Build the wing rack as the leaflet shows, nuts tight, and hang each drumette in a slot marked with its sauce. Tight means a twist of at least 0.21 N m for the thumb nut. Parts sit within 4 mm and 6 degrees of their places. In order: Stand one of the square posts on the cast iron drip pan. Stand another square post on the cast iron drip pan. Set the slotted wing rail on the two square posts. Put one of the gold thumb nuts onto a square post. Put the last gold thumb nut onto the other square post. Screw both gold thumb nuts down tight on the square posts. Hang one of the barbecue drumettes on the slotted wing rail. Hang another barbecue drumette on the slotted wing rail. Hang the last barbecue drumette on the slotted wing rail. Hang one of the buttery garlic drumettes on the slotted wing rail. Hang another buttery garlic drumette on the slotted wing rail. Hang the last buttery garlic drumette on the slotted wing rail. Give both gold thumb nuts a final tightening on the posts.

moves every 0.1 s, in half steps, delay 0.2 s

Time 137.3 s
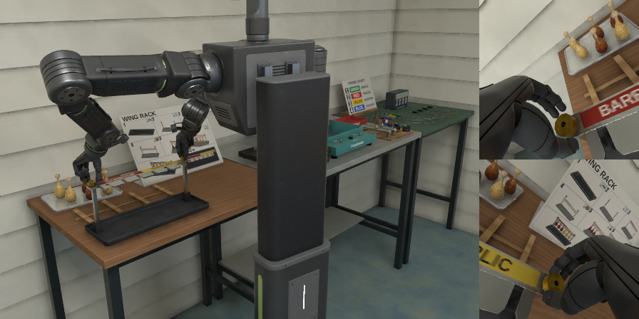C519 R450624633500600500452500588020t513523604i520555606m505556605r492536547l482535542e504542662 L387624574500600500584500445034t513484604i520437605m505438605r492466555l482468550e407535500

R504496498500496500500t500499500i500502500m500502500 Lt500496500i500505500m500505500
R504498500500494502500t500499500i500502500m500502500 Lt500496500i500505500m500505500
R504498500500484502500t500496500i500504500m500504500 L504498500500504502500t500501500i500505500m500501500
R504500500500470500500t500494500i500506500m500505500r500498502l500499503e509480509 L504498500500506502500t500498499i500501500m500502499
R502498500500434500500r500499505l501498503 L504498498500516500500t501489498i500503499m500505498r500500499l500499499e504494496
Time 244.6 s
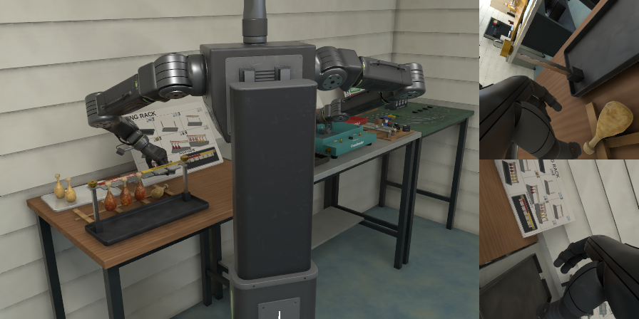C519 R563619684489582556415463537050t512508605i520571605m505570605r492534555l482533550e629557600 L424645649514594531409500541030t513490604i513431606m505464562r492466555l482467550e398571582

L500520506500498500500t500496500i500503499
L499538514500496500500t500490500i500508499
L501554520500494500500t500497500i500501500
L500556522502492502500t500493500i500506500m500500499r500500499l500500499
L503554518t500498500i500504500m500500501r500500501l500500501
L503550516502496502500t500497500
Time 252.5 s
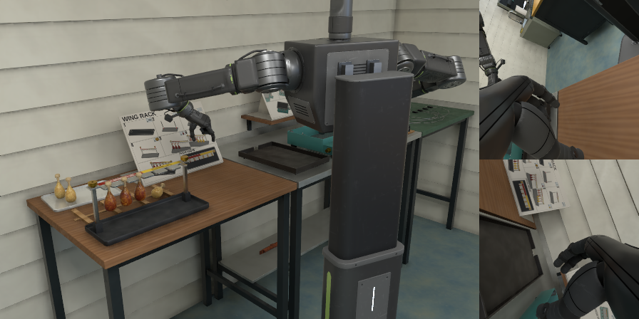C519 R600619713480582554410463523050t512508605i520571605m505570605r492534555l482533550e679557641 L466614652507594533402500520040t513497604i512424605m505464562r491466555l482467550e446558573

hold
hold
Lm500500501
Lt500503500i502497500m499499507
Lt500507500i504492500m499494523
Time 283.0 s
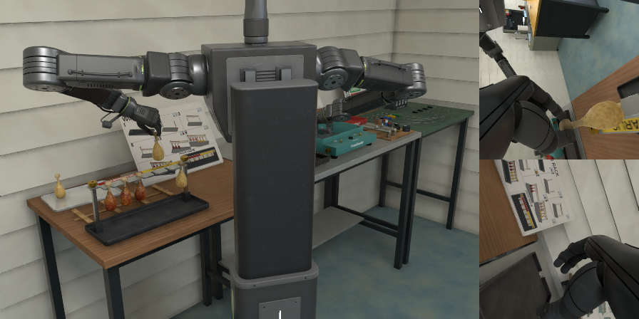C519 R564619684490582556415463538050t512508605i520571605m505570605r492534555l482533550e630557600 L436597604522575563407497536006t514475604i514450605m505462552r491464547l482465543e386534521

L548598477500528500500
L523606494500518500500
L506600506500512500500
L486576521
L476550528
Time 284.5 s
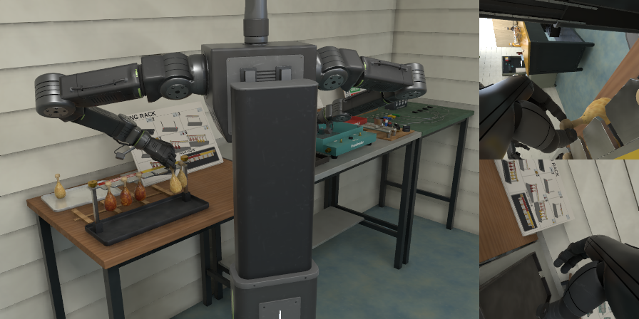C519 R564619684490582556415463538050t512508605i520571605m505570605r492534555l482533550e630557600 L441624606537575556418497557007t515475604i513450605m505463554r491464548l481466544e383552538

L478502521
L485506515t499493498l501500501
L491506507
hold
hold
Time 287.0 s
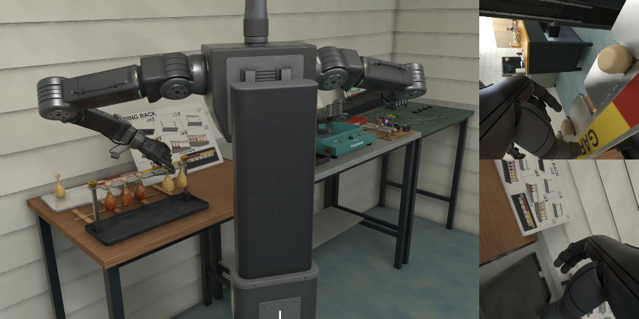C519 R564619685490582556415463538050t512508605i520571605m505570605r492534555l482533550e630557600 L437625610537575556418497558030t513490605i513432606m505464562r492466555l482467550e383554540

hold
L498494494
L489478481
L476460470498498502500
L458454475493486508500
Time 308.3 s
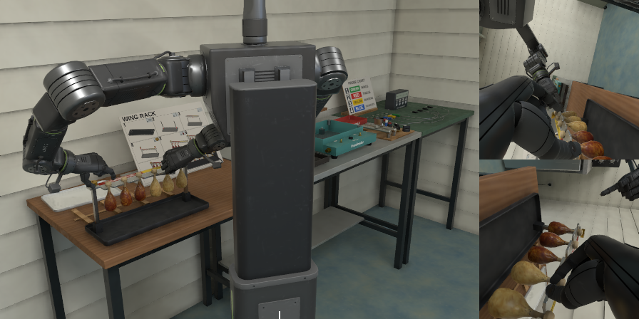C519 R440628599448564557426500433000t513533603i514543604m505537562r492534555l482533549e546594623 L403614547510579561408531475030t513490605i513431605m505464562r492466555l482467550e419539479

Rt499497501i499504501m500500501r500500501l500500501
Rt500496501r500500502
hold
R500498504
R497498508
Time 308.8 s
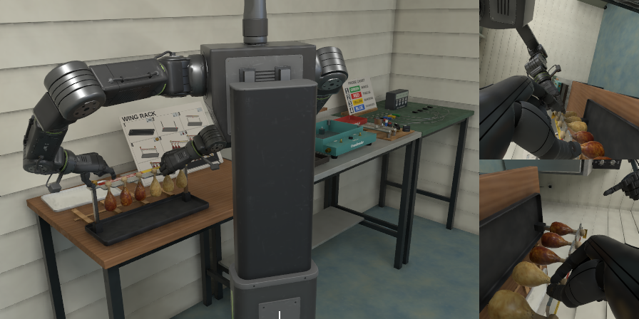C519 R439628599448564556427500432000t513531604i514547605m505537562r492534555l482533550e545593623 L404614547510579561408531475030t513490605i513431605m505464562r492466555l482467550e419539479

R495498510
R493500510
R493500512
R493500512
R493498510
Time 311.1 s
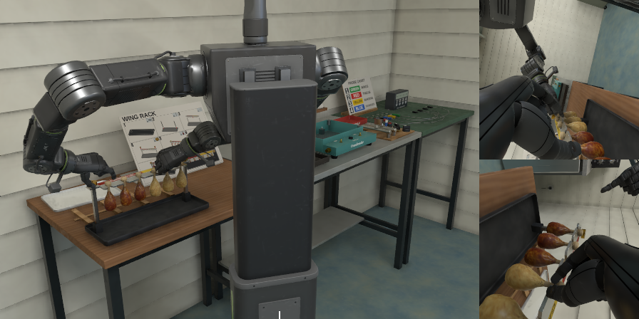C519 R435626598451569553427500432000t512531605i514547605m505537562r492534556l482533550e540591624 L404614547510579561408531475030t513490605i513431605m505464562r492466555l482467550e419539479

Re490504493
hold
R504498500500500500500
hold
hold
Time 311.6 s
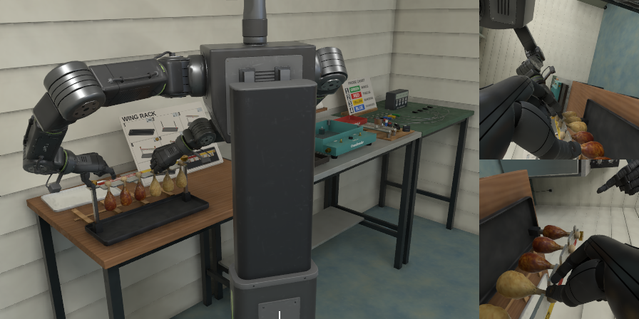C519 R433625597452571552427500432000t512531605i514547605m505537562r492534555l482533550e538590623 L404614547510579561408531475030t513490605i513431605m505464562r492466555l482467550e419539479

R498500502e496504494
R496500506e497508492
R495500508e497510490
R495500508e499512488
R495500508e497512488
R493500508e497512488
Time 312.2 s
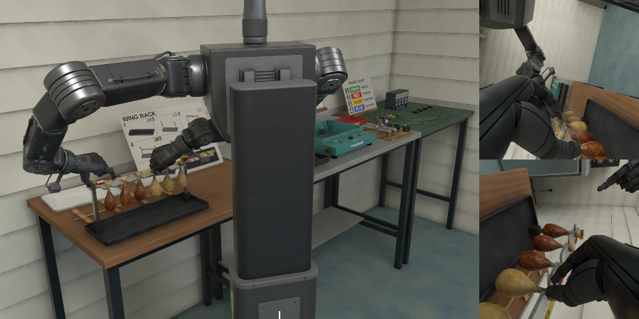C519 R432625598452571552427500432000t512531605i514547605m505537562r492534556l482533550e538592622 L404614547510579561408531475030t513490605i513431605m505464562r492466555l482467550e419539479

R493500508e497510488
R495500508e497510488
hold
R500500502
hold
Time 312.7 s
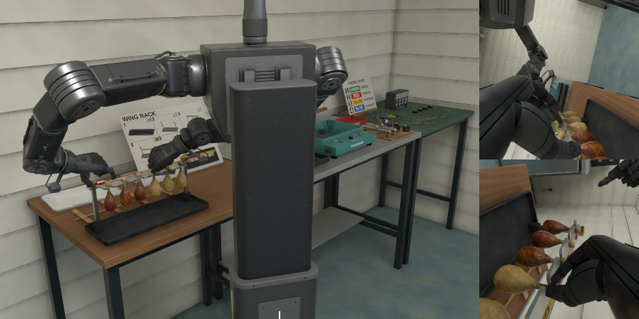C519 R431626600452571552427500432000t512531605i514547605m505537562r492534556l482533550e538594620 L404614547510579561408531475030t513490605i513431605m505464562r492466555l482467550e419539479

hold
R502498498
hold
hold
R504498500
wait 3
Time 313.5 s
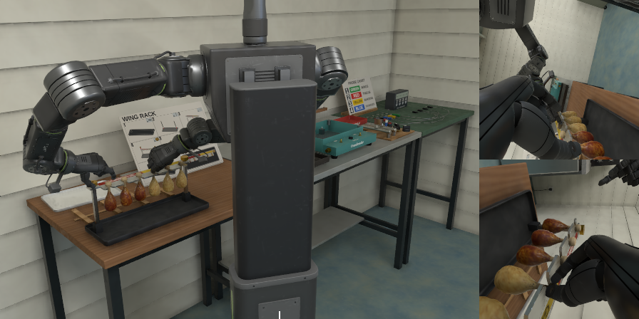C519 R431626600452571552427500432000t512531605i514547605m505537562r492534556l482533550e538594620 L404614547510579561408531475030t513490605i513431605m505464562r492466555l482467550e419539479

R508500495
R513500489
R517498483
R522492479
R530478470
R535464464
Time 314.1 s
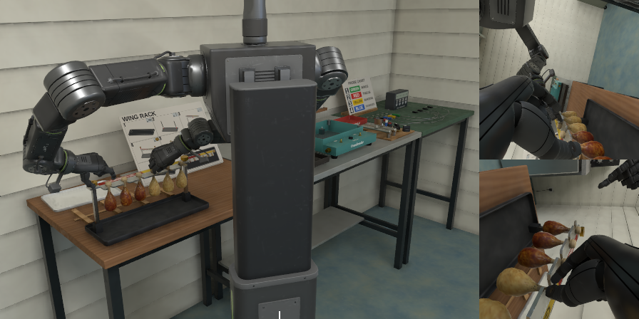C519 R433625598452571552427500432000t512531605i514547605m505537562r492534556l482533550e539595619 L404614547510579561408531475030t513490605i513431605m505464562r492466555l482467550e419539479

R532462466
R524468476
R515482487
R506492494
hold
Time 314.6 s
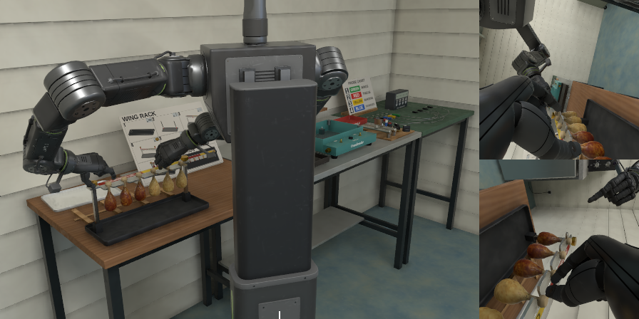C519 R439619592452571552427500432000t512531605i514547605m505537562r492534556l482533550e542596619 L404614547510579561408531475030t513490605i513431605m505464562r492466555l482467550e419539479

hold
B498499504
B493497516
B486494533
B479491548
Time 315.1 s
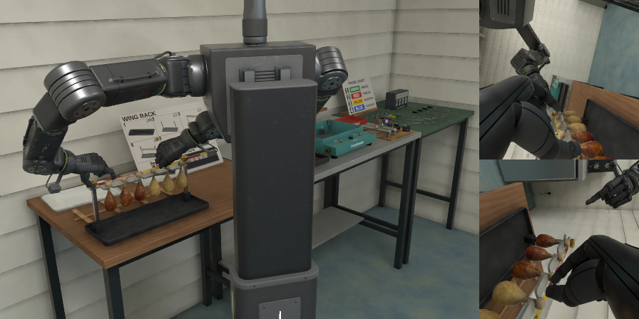C519 R438619588450571550429500430000t512531605i514547605m505537562r492534556l482533550e541596618 L404614542508579561409531472030t513490605i513431605m505464562r492466555l482467550e421539476

B475489558
R507496492 B472488564
B472488566
B474488561
B478490552
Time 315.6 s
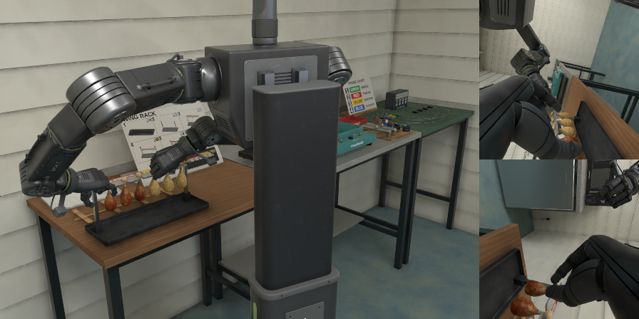C519 R439618559441570539445500417000t512531605i514547605m505537562r492534556l482533550e532596611 L416614507495578562417531454030t513490605i513431605m505464562r492466555l482467550e446539445

L500498506498500500500 B483493538
B490496522
hold
hold
hold
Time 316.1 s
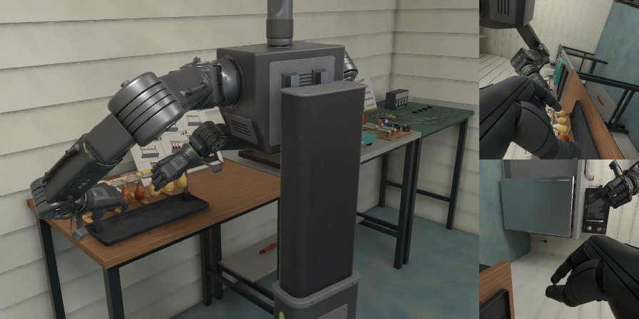C519 R443618543437570532455500411000t512531605i514547605m505537562r492534556l482533550e528596606 L425614489488579560423531444030t513490605i513431605m505464562r492466555l482467550e463539431

hold
hold
hold
hold
hold
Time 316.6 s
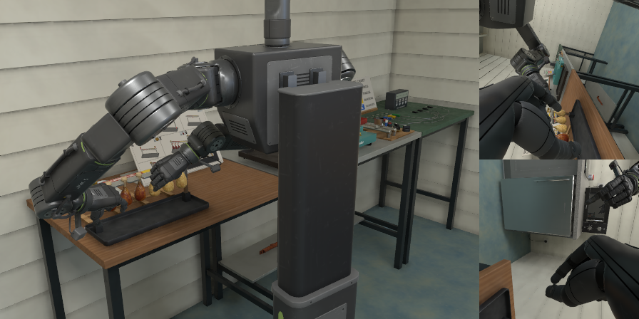C519 R443618544437571532455500411000t512531605i514547605m505537562r492534556l482533550e529596606 L425614490488579560423531444030t513490605i513431605m505464562r492466555l482467550e463538431

L502500502
hold
hold
hold
Rt500499500i500502501
Rt500492501i499512502m499500507
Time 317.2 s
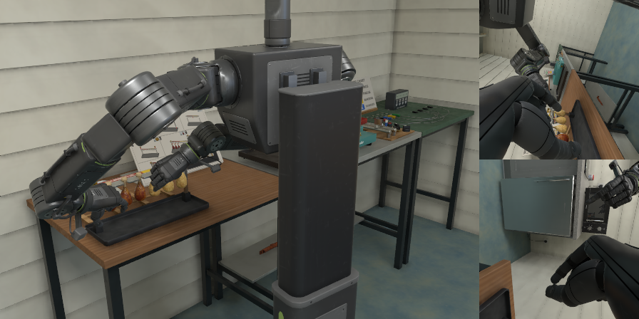C519 R442618544437571532455500411000t512531605i514547605m505537562r492534556l482533550e529596606 L425614490488579560423531444030t513490605i513431605m505464562r492466555l482467550e463538431

Rt500477502i502525503m498509527
Rt501467500i505533500m499533539
Rt501469498i504526498m500545533
Rt501479496i505517496m502541515
Rt500490497m502524502
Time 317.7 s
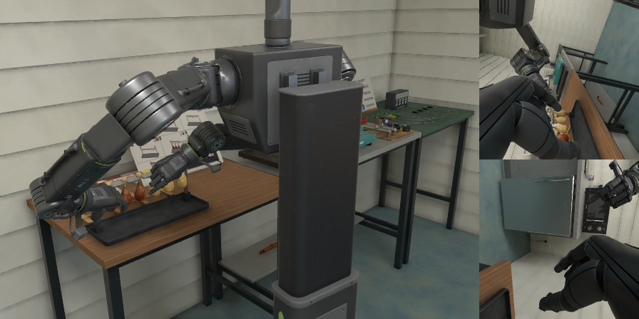C519 R442618544437571532455500411050t513504607i516577607m503556598r492534556l482533550e529596606 L425614490488579560423531444030t513490605i513431605m505464562r492466555l482467550e463538431

Rm501511499
hold
hold
hold
hold
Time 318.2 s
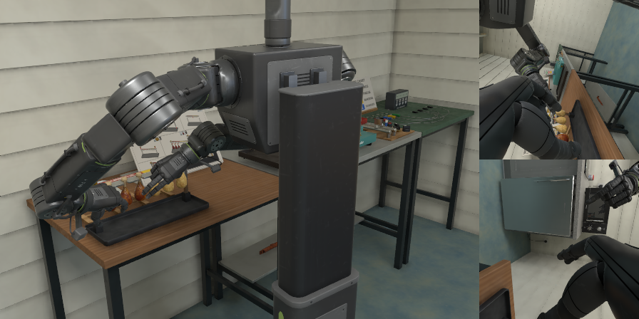C519 R442618544437571532455500411081t513490603i520586605m505590605r492534556l482533550e529596606 L425614490488579560423531444030t513490605i513431605m505464562r492466555l482467550e463538431

hold
Lt500501500i500499500m500500502
Lt499507501i502493501m499498514
Lt500514501i504487501m499488531
Lt500517499i505486500m499462539
Lt500513498i505488498m501451527
hold
Lm501480500
hold
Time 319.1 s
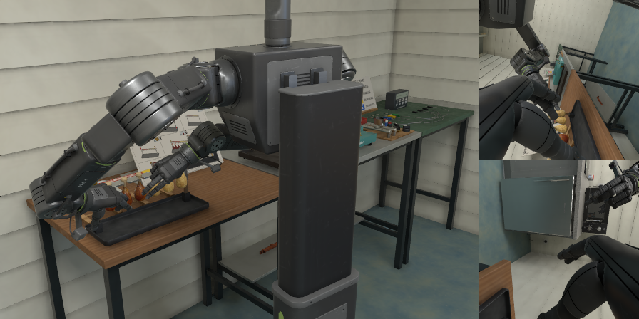C519 R442618544437571532455500411081t513490603i520587605m505590605r492534556l482533550e529596606 L425614490488579560423531444081t512509604i519413605m505418606r492466555l482467550e463538431

Lt500501500
hold
hold
hold
R503472516496510500500t500509502i500497501m500497500 L490498529494500500500t500496501i500503501m500504500
R506444534490522499500t500514502i500491501m500491500 L476496560486500497500t500491501i500509501m500509500e459506509
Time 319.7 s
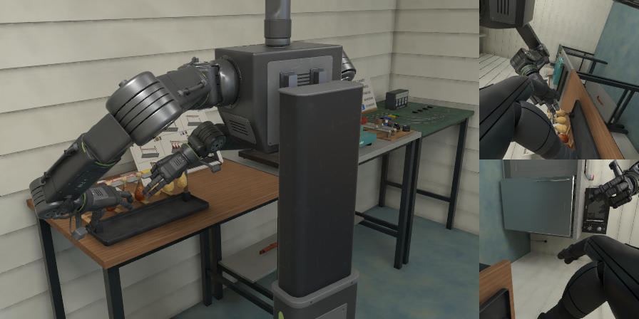C519 R442618544437571532455500411081t513490603i520587605m505590605r492534556l482533550e529596606 L425614490488579560423531444081t512511603i520412605m505410605r492466555l482467550e463538431

R506420555482534499500t500516501i500489500m500488500 L461496591480500497500t500487501i500512500m500512500e435512517
R505412571478542498500t500511500m500488500 L454494607476500496500m500512500
R506418581476550498500t500510500i500497498m500488500 L450494617476500496500i501504498m500512500
R508432589474554496500t500506500i500494499m500489500e505490516 L449492619476498496500t500497498i501506499m500510500
R509456593472558496500i500496500m500495500e508480531 L451494619476498496500t500497498i500505500m500505500
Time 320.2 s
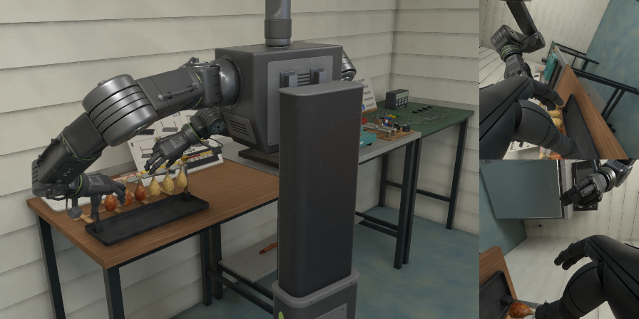C519 R443603556446576537434490426053t513508605i520575606m505574605r492534556l482533550e530596608 L416614509491587548423525441057t513496606i520425605m505427605r492466555l482467550e447539436

R509474595472560496500i500495500m500497500e509468541 L451494619474498496500t500492499i500505500m500503500
R509488595472560498500t500499500i501500500m500499500e513466545 L451494619474500496500t500495500i500504500
R509494595472558498500t500506499i500497500m500496499r500500499l500500499e513462545 L451492621474500496500t500498500i500501500
R509496595472558498500t499500500i500498500m500499500r500499500l501500500e511458545 L451494621476500496500t500495500i500503500m500504499r500500499
R509496593472558496500t500505500i500496500m500497500r500500499l501500500e508434557 L451494619476498496500t500498500i500501500m500501500r500501500
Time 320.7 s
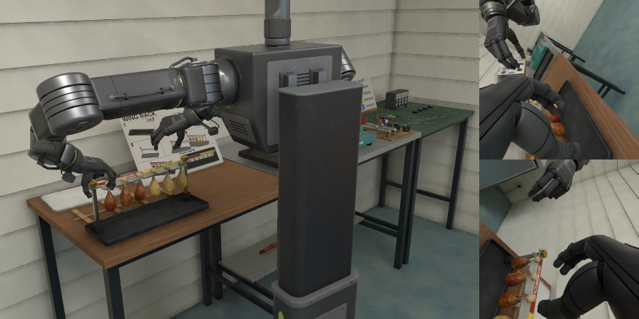C519 R446597580468587538407479470041t513514604i520569605m505566605r492534555l482533550e533590617 L403613538495596527424514436045t513490604i520432605m505433605r492466555l482467550e422541454

R509498593474558496500t500498500i500498500m500501500r500500501e503408564 L449494619476498496500t500495500i500503500m500502500r500501500
R509496595474558496500t500498500m500501500e503394564 L449494619474498496500t500501500i499500500m500498500r500500501
R509496597472558496500e508400555 L449494619474500498500t500501500i500499500
R509494597470558498500e509414541 L454498613476500498500i500499500
R511496597470558498500e512428531 L466514588482498499500
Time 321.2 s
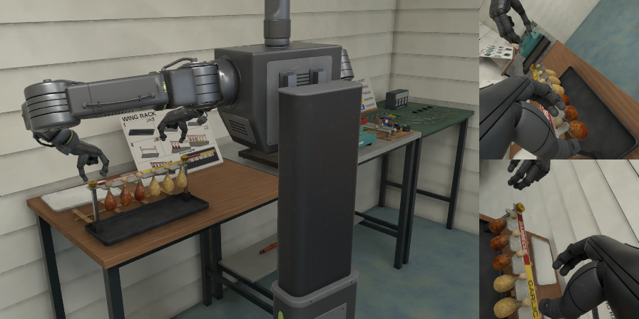C519 R447597599485594530403480514041t513513605i520566605m505566605r492534556l483533550e535571630 L393613561499600509425506434041t513487604i520434605m505434605r492466556l482467550e405547481

R511500595472558496500e510440523 L478530557488498501500
R511518593472558496500e507448517 L490528525494500502500
R512538591474556496500e503454512 L497514508498500502500
R512562585474552496500e499462508
R511576577478546498500e496474504
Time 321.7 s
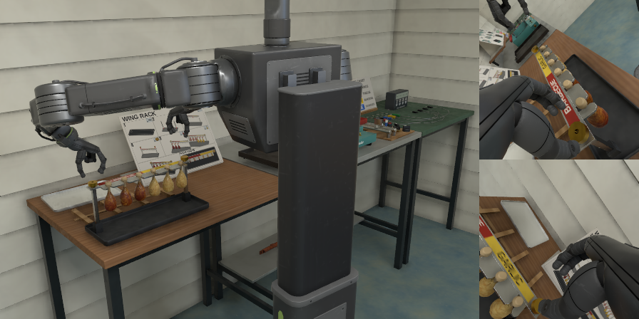C519 R449601621497599511420491559041t513512605i520566605m505566605r492534556l483533550e538557636 L387617574500600500425500434042t512488604i520433605m505433605r492466556l482467550e402550499

R508578557484534499500e492496497
R506568534492520499500e490516493
R505544512
hold
hold
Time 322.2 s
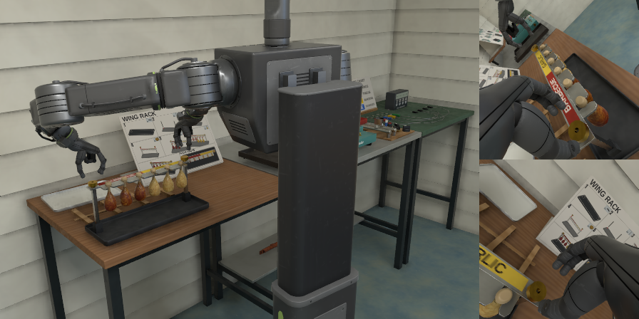C519 R450617632500600500436500577041t513512605i520566605m505566605r492534556l483533550e537556636 L387617574500600500425500434042t512488604i520433605m505433605r492466556l482467550e402550499

hold
hold
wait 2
R502498500
L504496500
hold
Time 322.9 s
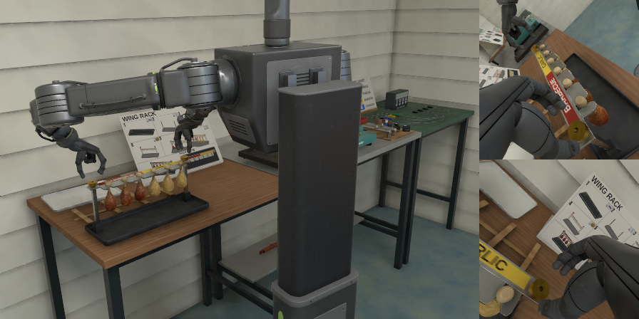C519 R450617632500600500436500577041t513512605i520566605m505566605r492534556l483533550e537557636 L387617574500600500425500434042t512488604i520433605m505433605r492466556l482467550e402550499

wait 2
R504510498t500503500i500497500m500497500 L504508498t500497500i500503500m500502500
R502520498t500507499r500500499 L504520496t500496500i500502500m500501500r500500499
R502528498t500502500i500498500m500498500 L504528496t501486498i500506499m500506499r500500498l500500499
R502528498t501508499i500495499m500496499 L504528498t500499500i500501500m500501500r500500499l501500500
R502526498t500498500i500499500m500500501 L504526498t501490498i500506499m500506499r500500499l501500499
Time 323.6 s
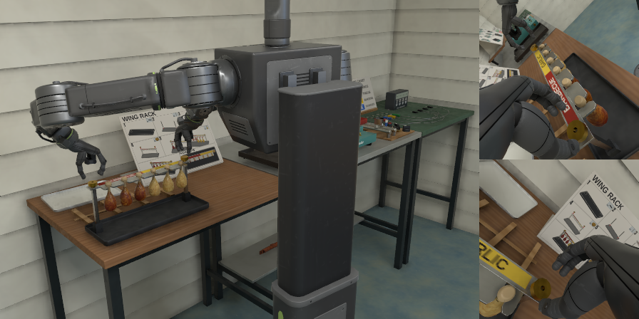C519 R450620632500600500436500577034t513517604i520564605m505564605r492534555l483533550e537558635 L387620574500600500425500434034t513482604i520436605m505435605r492466555l482467550e402551499

R502522498i500501500m500501500 L504522498t500506501i500499501m500499501r500500501l500500501
R502514498 L502514498m500499501
Lt500507501
Lt500503500
L504498498t500501500
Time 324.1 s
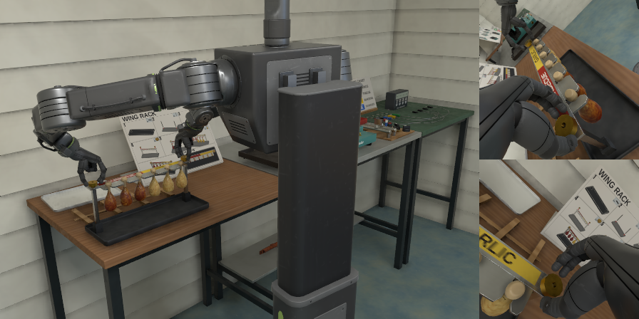C519 R450625632500600500436500577036t513515604i520564605m505564605r492534555l483533550e536561634 L387625573500600500425500434035t513485604i520437606m505437605r492466555l482467550e402553500

Lt500499500
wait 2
Rt500505500i500495500m500496500 Lt500495500i500506500m500505500
L504498500
Ri500495500m500496500 Lt500495500i500507500m500505500
Rt500503500i500495500m500496500 Lt500496500i500507500m500505500
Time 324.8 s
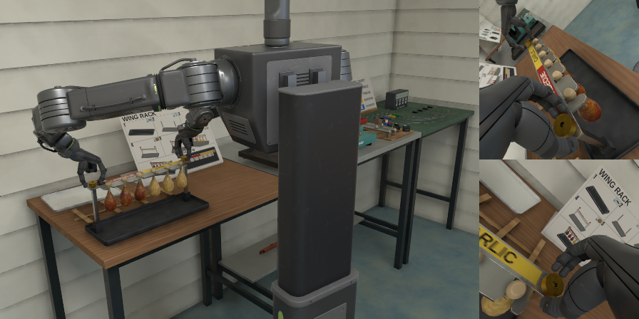C519 R450625632500600500436500577029t513518604i520560605m505561605r492534555l483533550e536561634 L387625573500600500425500434028t513482604i520441606m505440605r492466555l482467550e402553500

Rt500498500i500495500m500496500 L504498500500498500500t500501500i500507500m500505500
Ri500495500m500496500 Li500502499m500505500
Ri500495500m500496500 Lm500506500
Ri500500499m500496500 L502498498t500498500i500504499m500501500
R502500498500498500500i500501499m500496500 Lt501487497i499509498m500504497r500500499l501500499
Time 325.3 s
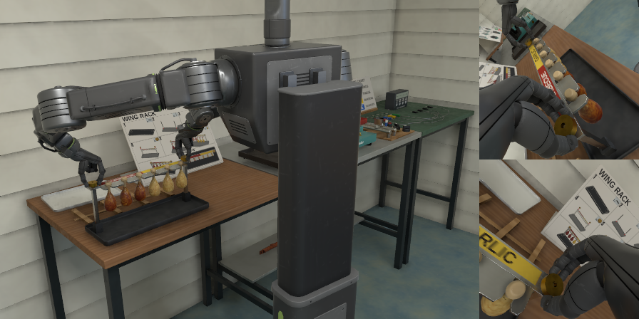C519 R450625632500600500436500577025t512517604i520554606m505555605r492534555l483533550e536561634 L387625574500600500426500433023t513482605i520446606m505446606r492466555l482467550e402553500

Rt500501500i500498500m499500500 L502498498500498500500t501478494i498513496m500508495r500500497l501500498
R504498496500496502500t501512498i499492499m500496498l500500499 L502498498500496500500t501478494i498513496m499509496
R504498498500492502500t502521495i498488497m500492496r500500497l500500498 L502496498500490500500i497514495m499509496l501500498
R504498498500470500500t501517496i498490497l500500498 L504496498500472500500t502479493r500500498l500500498
R504498498500448500500t501519495i498489496m499491496l500500498e523482514 L504498498500450502500t503478493i497515495m500510496r500500498
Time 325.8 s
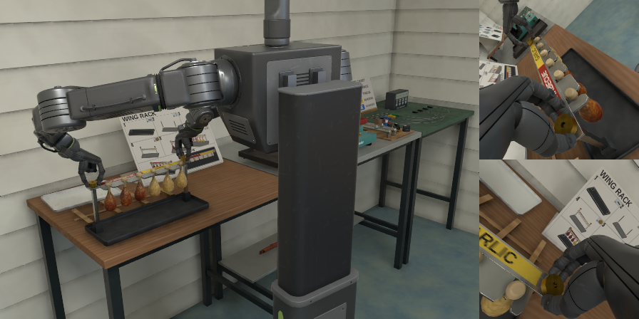C519 R450625632500600500434499575021t513520604i520553606m505553605r492533554l482533549e537561635 L387625574500600500428500431019t512479604i521447606m505447605r492466553l483467548e402553500

R504498498500434500500i498488496r500500498l500500498 L502498498500434502500t504476492i498516495r500500498l500500498
R502498496500434502500t500521493i498487495m500491496r500500498 L502496498502432500500t506476492r500500498
R502498498500454502500t499523492i498485494m500491496r500500498l501501498 L502496500502452500500t509473490i497515494m499513494r500500498l500499498
Rt498525491i498482493m500490496r500500498 Lt512471489i496515494m499514494r500500498
R500498496498492500500t496525491r500500498l500500498 Lt514471489r500499498l500499498
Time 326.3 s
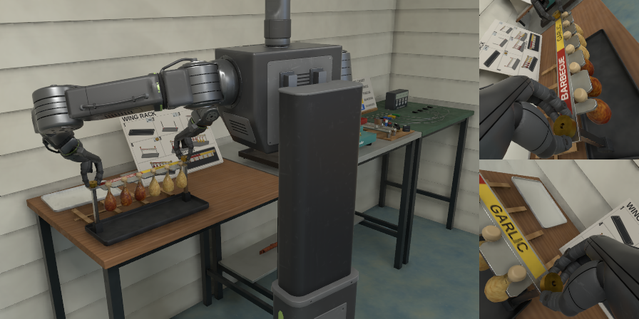C519 R450625632499600500408499540018t517522604i519554606m504551604r492533551l483534546e542557638 L388625574500600500464500407017t505479604i522451605m505447605r492467549l482466545e403551490

Rr500501498l500500498 Lt515471489i495514494
R502498494t495525490m501492496 Lt516471488m500514493l500499499
R502498494500496500500 L502498498500496500500
R502498494500482500500 L500498498500482500500t517470488i496515493r499499499l500499499
R500498494500468500500t494525490r499501499l500501499 L502498498500468500500
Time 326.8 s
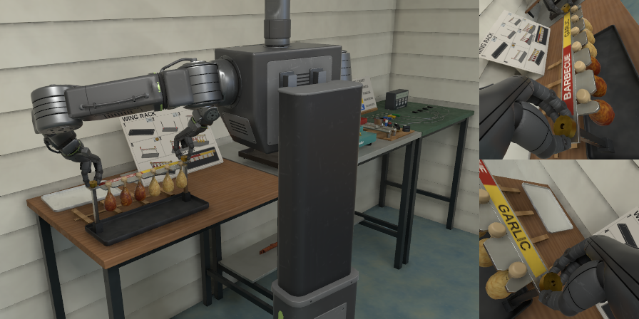C519 R450625632500600500408500539018t517521604i520554606m505550604r492534548l482534543e543557638 L387625574500600500465500406017t506479604i521450606m506447605r492466548l482465543e403551490

R500498494500470500500 L502496498500472500500
L504496498500484500500
Rt493526490m500494497r500501499 Lt514470487i495517493m498513494r500499500
hold
hold
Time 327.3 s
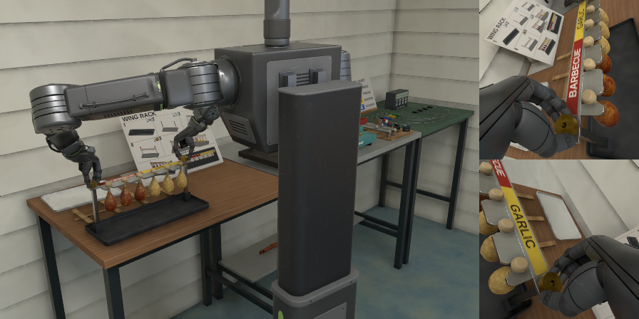C519 R450625632500600500403500524018t516521604i520553605m505549604r491535547l482535543e543555638 L387625574500600500480500402018t512480604i521449606m506449604r491465547l482465543e404550488

L506498496500486500500t509470487m499510495
L506498496500474500500
L508498497500478500500t505470488m500508496
Rt496526490i498484494 L508498499500488500500
hold
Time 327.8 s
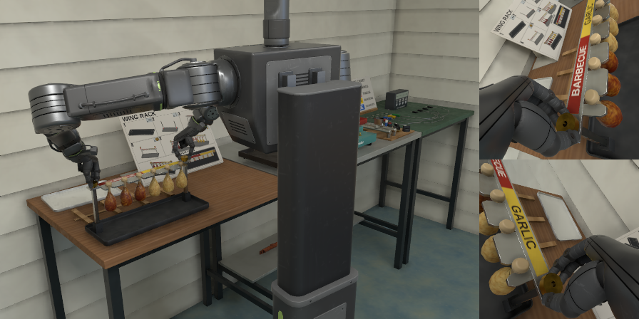C519 R450625632500600500403500524018t512521604i520553605m505550604r491536547l482535542e543555638 L387625574500600500491500400018t518479604i520447606m505450604r491464547l482465543e404549486

Lt503471488
Rt503525491i496487495m499491496
R504498498500494500500e496490500 L508498499498496500500
R506498496500468500500t507524492i497487495m499490496 L506498498498472500500
R506498498500438498500t507521493i498488495m500492496 L506498498498444500500t502471488
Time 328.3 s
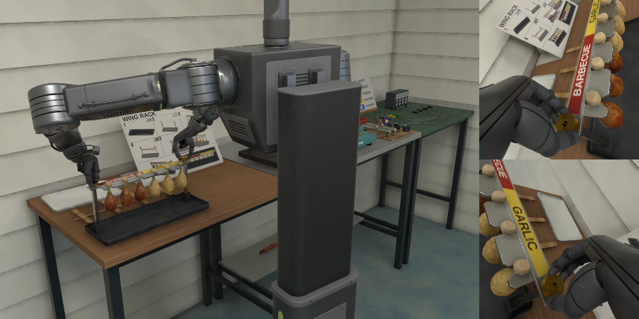C519 R450625632500600500403500523017t506522603i520551605m505552604r491536547l482535542e543555638 L387625574500600500493500400018t517479604i520447606m505450604r491464547l482465543e404549486

R504498500500418500500t506516495i498490496m500494498 L506498498498426500500
R502498502500410500500t505518495i498488496r500501500 L506498500500418502500
R502498500500406502500t504521493i498486495m500493497 L504498502500414502500
R502498498498400502500t502524491i497484494m500492497 L502498504502410502500e494510524
R502498498498398502500t502526491 L502498504502408502500
